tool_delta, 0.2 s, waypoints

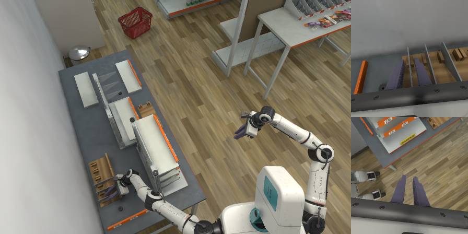R 327 1212 662, -33 94 9, 30 1 96, 20. L -454 1644 449, -70 64 -32, -42 0 91, 30. Base. Camera 1709, -1 84 54, 100 1 0

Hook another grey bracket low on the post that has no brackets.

R500500500 L491500507500500500500 B500500500
